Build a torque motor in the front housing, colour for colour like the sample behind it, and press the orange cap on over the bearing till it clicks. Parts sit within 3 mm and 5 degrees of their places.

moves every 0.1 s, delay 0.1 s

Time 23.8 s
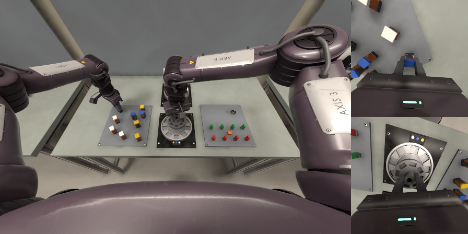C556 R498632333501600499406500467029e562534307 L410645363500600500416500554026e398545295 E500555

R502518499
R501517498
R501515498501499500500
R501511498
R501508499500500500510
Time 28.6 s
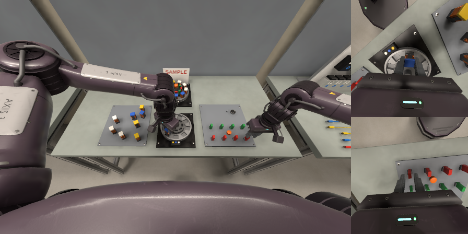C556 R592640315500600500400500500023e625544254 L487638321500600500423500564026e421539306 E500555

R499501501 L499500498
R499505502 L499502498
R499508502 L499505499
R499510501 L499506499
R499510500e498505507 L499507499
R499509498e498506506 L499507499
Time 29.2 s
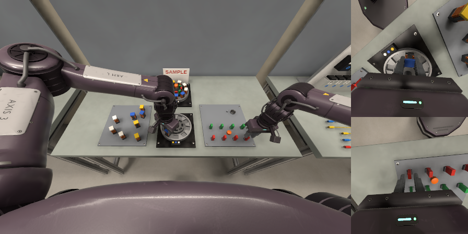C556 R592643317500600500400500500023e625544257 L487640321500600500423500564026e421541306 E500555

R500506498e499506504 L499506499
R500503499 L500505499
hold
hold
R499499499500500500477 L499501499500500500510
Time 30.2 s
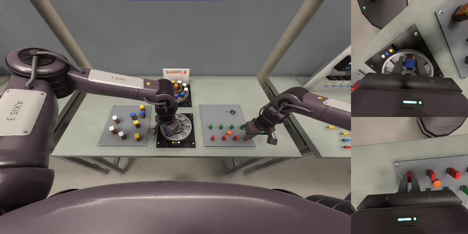C556 R592647317500600500400500500009e625547257 L487644321500600500423500564033e422543307 E500555

R499498499 L499498498
R498492499 L499492498
R497484499500499500500 L499484499
R494478499500496500500 L498475499e497484497
R488475500500491499500 L493470499500501500507e492481495
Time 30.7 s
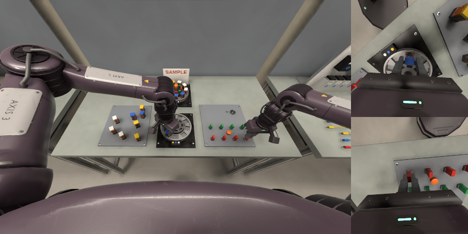C556 R591642316500600500400500498009e625546256 L487638321500600501423499564033e421539306 E500555

R477477501500486499500 L475476500500503500500e477485490
R466482502500483500500 L455487502500505500500e462490484
R460490503499482500500 L445495504500506500500e457496480
R459496503499481500500 L444497504500507500500e458497477
R459499503500481500500 L445499503500507500500e462499475
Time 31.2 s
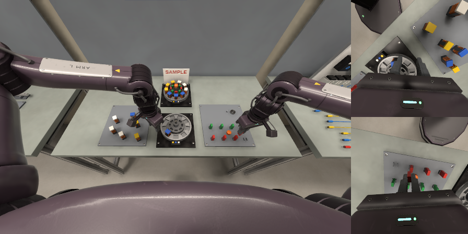C556 R576634318501600500405500470009e622543264 L468631322500600501429499570040e406534299 E500555

R460499503501481501500 L446499503500507500500e465499473
R460499503500481501500 L446499502500507500500e467500471
R459499502500482500500 L446499503500506500500
R459499503500482500500 L446501503500506500500
R459499503500481500500e473493530 L446502503500507501500
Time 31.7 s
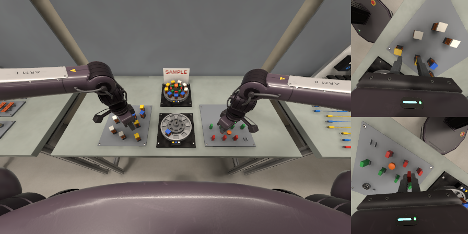C556 R554634320501600500421500438009e613539280 L438630325501600501438500579040e386534283 E500555

R460500503500481500500 L448504503500507501500
R460500503500482500500 L453506503500506500500
R460499503500482501500 L463509502500504500500e492503487
R460499503500481501500 L474511501500503501500e497501495
R461499503500481501500 L486510500e499504500
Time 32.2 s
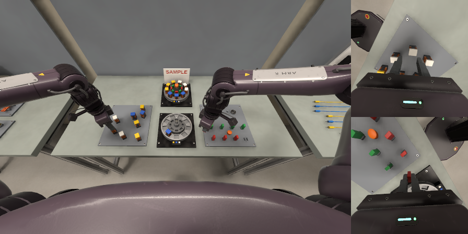C556 R532634322501600499448500415009e597537295 L414634326501600500447500585040e376537269 E500555

R462499503501482500500 L495508499e500503502
R461500503501482500500 L500504500
R461500502500482501500 L501500499
R463500502500482501500
R466500503500484500500e464499510
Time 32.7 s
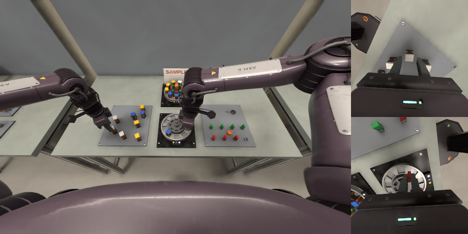C556 R508634324500600500484500401009e574537306 L411637326500600500448500585040e376538268 E500555

R472502502500487500500e468499507
R480504501501490501500e477501504
R489505500501494501500
R495505500500497500500
R499503500500499500500
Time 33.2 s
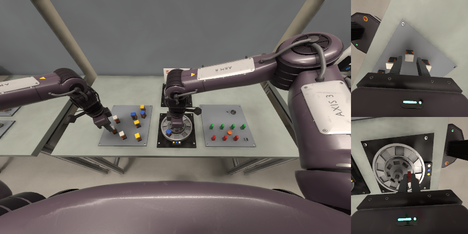C556 R498637325500600500500500400009e565536308 L412637326500600500448500585040e376538268 E500555

hold
hold
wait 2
R502500498 L502499499
R503500498
L502499499
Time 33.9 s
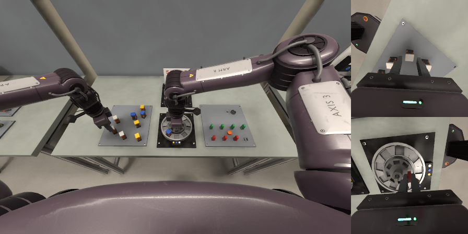C556 R498637325500600500500500400009e564537308 L412637327500600500448500585040e376538269 E500555

hold
hold
R501500499 L501502499
R501502499 L501505499
R502504499 L501509499e500509503
R502506499 L501512499
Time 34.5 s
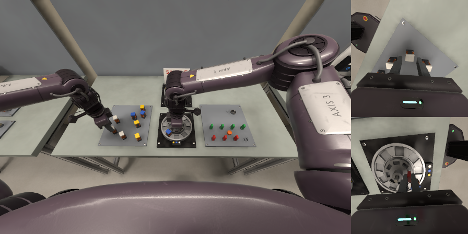C556 R498638325500600500500500400009e564537308 L412639327500600500448500585040e376539269 E500555

R501507499 L500512499
R500507499 L501509499
R501507499 L501507499
R501506499 L501504499
R501504499
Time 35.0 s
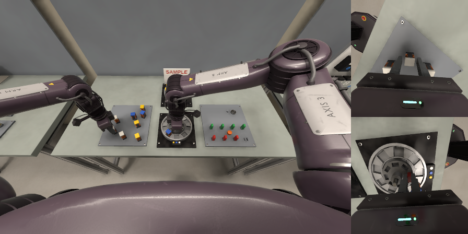C556 R499642325501600500500500400009e563540309 L412644327500600500448500585040e376542270 E500555

hold
R501501499500499500510 L501499499500500500461
R501501499500499500506
R501501499500500500500
hold
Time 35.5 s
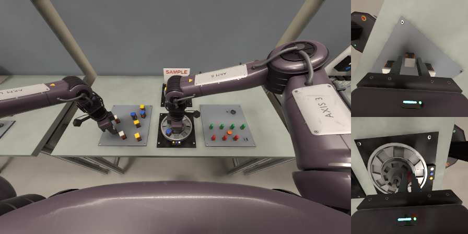C556 R498643325501600500501500400009e563540309 L412645327500600500448500585034e376542271 E500555

hold
hold
R501498499 L501498499
R501492499 L501492499
R502484499 L502484499
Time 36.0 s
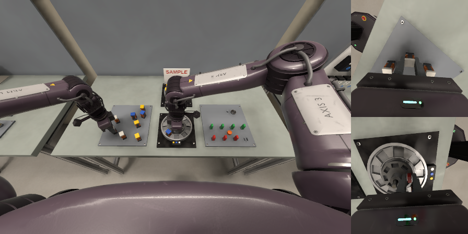C556 R498643325501600500501500400015e563540309 L412645326500600500448500585026e376542270 E500555

R505479498500498500500 L506474499501501500500
R510478497500495500500 L511466498500502500500
R518485496500489500500 L522461499500506500500
R525493495500483500508e519488494 L534461500500509500500
R529498495499481500500e521489493 L545469501500510501500
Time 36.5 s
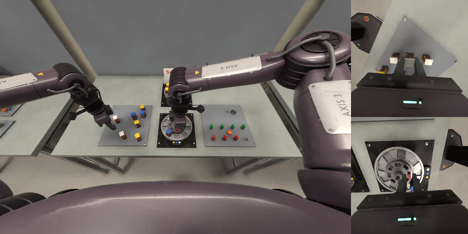C556 R503634325501600500510500400015e569535307 L417631327501600501452500587026e376538269 E500555

R530498496499481500500 L552479502500511501500e525478530
R529499495500481500500 L555488501500511500500e531477532
R528499495500481501500 L555493501500511500500e533483532
R529499494500481500500 L555497500500511500500e535491532
R528499494500481500500 L556499500500510499500e538495531
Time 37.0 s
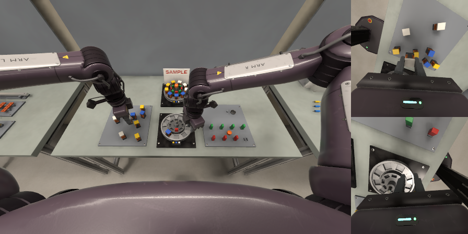C556 R518633322500600500545500411023e581530302 L444621328499600501470499595026e389528284 E500555

R528500495500481500500 L556499501500510499500e541496529
R529500495500481500500 L556499502500511500500e543497527
R529499495500481500500 L556499501500511500500e546500525
R528499495500481500500 L556499501500511500500e547500521
R528499495500481500500e523506486 L555499501500510500500e549500517
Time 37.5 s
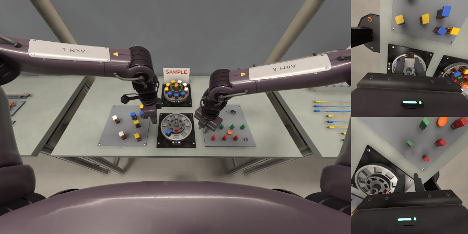C556 R533633320500600500574500433023e593527295 L474621329500600500490500600026e412526299 E500555

R528500494500480500500e524509484 L554500501501510499500e550502514
R528500495500481500500e522508484 L554503501501511499500e551505510
R527499495500481500500e522511483 L553508501500511500500e552508507
R527499495500481500500e521509482 L546517501500509500500e549513505
R527501495500481500500e517506483 L537524500501507499500e540517503
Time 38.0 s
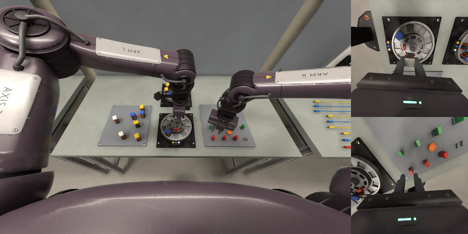C556 R548633318500600500593500464023e606531285 L504623330499600500511500599026e439527306 E500555

R524504495500482500500e515509484 L520527500501504499500
R521506495500483499500e514513486 L505526500
R516509496500486499500 L498519500e503518503
R510511498500490500500 L497511499
R505510498500495500500
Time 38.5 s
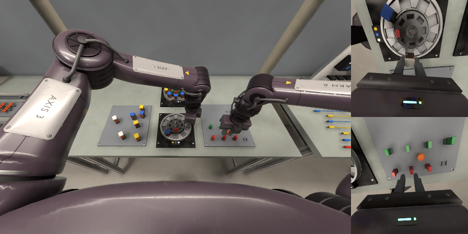C556 R562637316500600499600500497023e614536276 L515637331500600500517500599026e450537308 E500555

R502508498 L499500499
R501504499e500506502
L499499498
R499499499
hold
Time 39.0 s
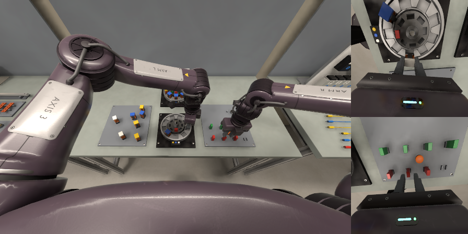C556 R563640316500600499600500500023e615539275 L515638331500600500517500599026e450538308 E500555

hold
hold
R498499499 L498499499
R497499499 L497499500
R497499499
hold
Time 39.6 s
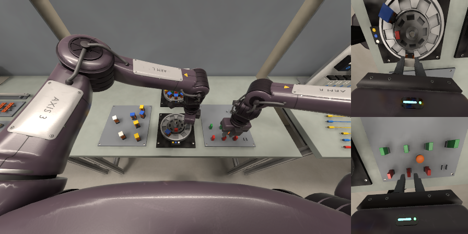C556 R562640316500600499600500500023e615538276 L514638331500600500517500599026e450538308 E500555

hold
hold
R499501499 L499500498500501500500
R499505499e500507502 L499502497
R499508499e499510503 L499505498
R500510499e498510504 L499506499
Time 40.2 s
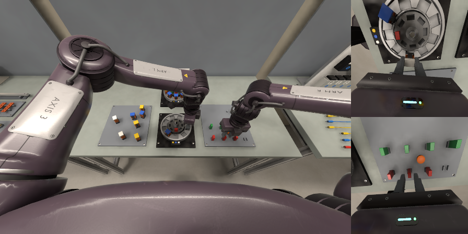C556 R562642316500600499600500500023e615539276 L514639331500600500518500598026e450538308 E500555

R499510499 L499507499
R499509499 L499507499
R499507499 L499506498
R499504499 L499504499
L499502499
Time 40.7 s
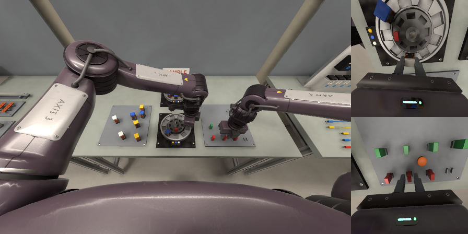C556 R562647316500600499600500500023e614543277 L514643330500600500518500598026e451540308 E500555

hold
hold
R499499499500499500477 L499501499500500500510
L499501499500500500507
hold
hold
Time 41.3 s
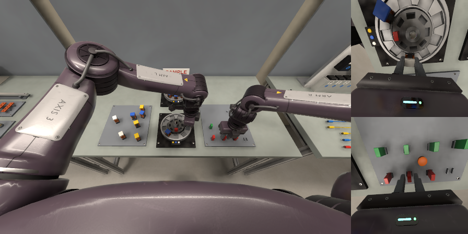C556 R562647316500600499600500501023e614543278 L514643331500600500518500598026e451541308 E500555

hold
hold
hold
hold
R499495499 L499495499
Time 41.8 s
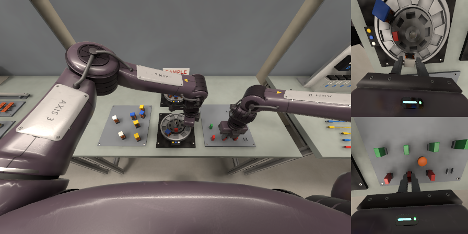C556 R562647316500600499600500501009e614543277 L514644331500600500518500598033e451541308 E500555

R498489500 L499489499
R495480501 L498481498
R490472502 L497473498
R480469504 L486471496500497500507
R467470509 L469476492500492500500
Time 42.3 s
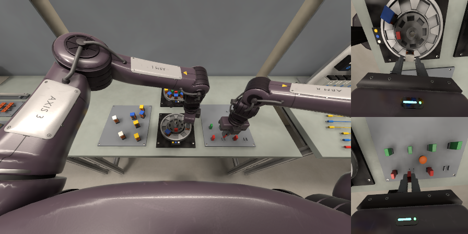C556 R557636318500600500600500500009e613539278 L512633330500600501516500599033e446535308 E500555

R456475512500500499500 L455485490500488500500e457489498
R450483515 L449492489500487500500e454493496
R449491515e460489534 L449496489500487500500e454497493
R449496514e455486531 L451498488500486500500e454499490
R450498515e453490527 L451499487499486500500e455501487
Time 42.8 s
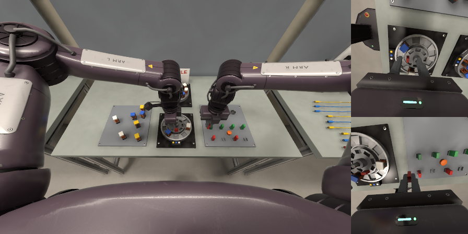C556 R535628325501600499600499500009e599534292 L489628325500600501495499600040e426532305 E500555

R450499515e452497525 L451499488499487500500e455501483
R450501514 L450501488500487500500e456503480
R452503513 L450502488500486500500e457504477
R464509510 L452505488500487500500e462507476
R483518504 L456508490500488501500e467508477
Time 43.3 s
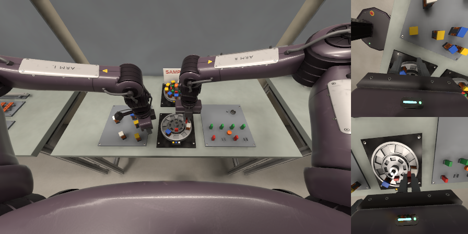C556 R509630333501600499600499500009e574532305 L463629319501600501469500595040e401532295 E500555

R497520501 L464511491499489501500e474509480
R503514500 L475514493500492500500e484509486
R503507499 L486514495500496500500e491509493
L494511497
R501500499 L498506499
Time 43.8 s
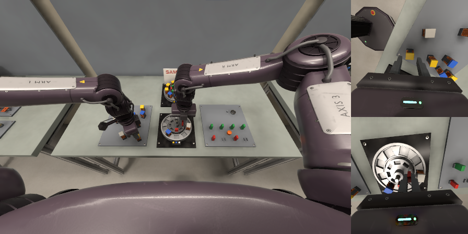C556 R506637334500600500600500500009e568537307 L447637316501600500455500590040e387538285 E500555

hold
hold
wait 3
R503500499 L503499499
hold
hold
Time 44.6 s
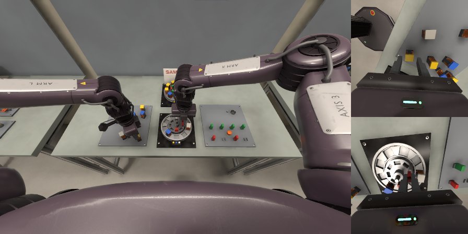C556 R507637334501600500600499500009e569537307 L447637316500600500456500590040e387538285 E500555

hold
R501500498500499500500 L501502499
R501502499 L501506499500499501500
R501504499 L501510499
R501505499 L501512499
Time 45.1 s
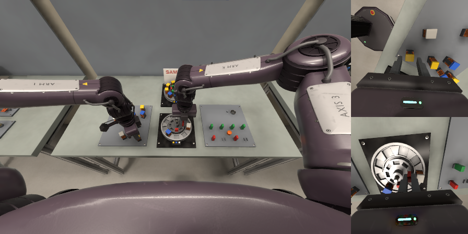C556 R507638334501600499600499501009e568537307 L448639316500600500455500589040e388539286 E500555

R501507499 L501512499
R501508499 L501511499
R501507499 L501507499
R501506499 L501504499
hold
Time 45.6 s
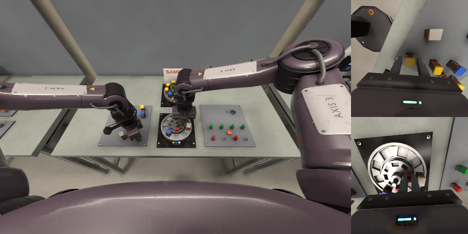C556 R507642334501600499600499501009e568540308 L448645316500600500455500589040e389542287 E500555

hold
R501501498500499500510 L501499499501500500461
R501501498500499500506
L501499499500500500500
hold
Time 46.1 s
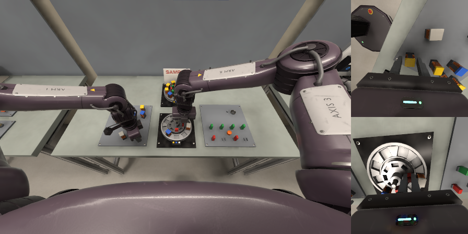C556 R507643334500600500600500502009e568540308 L448646316500600501455499589040e389542287 E500555

hold
hold
R501498499
R501492499 L501494499
R501484499 L503487500
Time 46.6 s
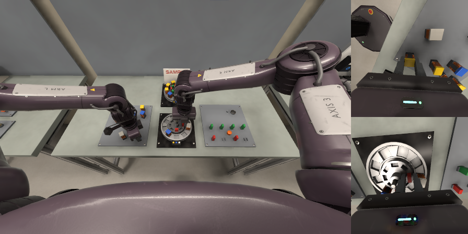C556 R507643334501600499600499502015e568539308 L448645316500600500455500589026e389542287 E500555

R504476499 L510481503500502500500
R511472499500501500508 L517479505500505500500e514486510
R530479499 L528481510500507500500
R548489499 L537485515500509500500
R557497499 L542491517500510500500
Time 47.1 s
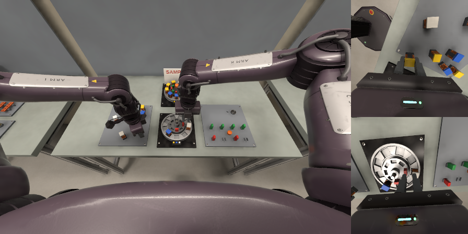C556 R513632334501600500600499501015e575534305 L455637319500600500461500592026e395537291 E500555

R557501498500501500500e541496480 L542496517500510500500
R552504498e536498480 L539500515500509500500
R546508498e530503482 L535500513501509500500
R535514498500500500500e520507488 L528502511501507500500
R523517498 L521503508501505500500
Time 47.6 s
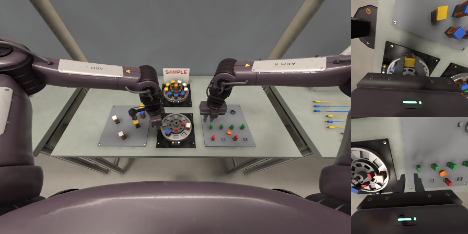C556 R541633334500600500600500500023e596533294 L476635328500600500478500598026e413536302 E500555

R511515499 L511505504500503499500
R503509499 L503505501
R499504499
L499500499
hold
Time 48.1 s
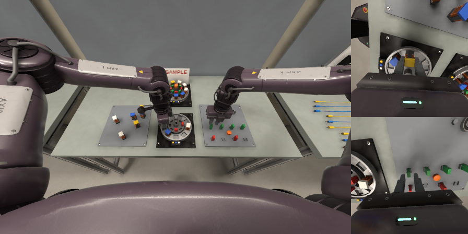C556 R548640334500600500600500500023e599536292 L482638330500600500483500599026e419538305 E500555

hold
hold
hold
R498499499 L498499499
R497499499 L497499498
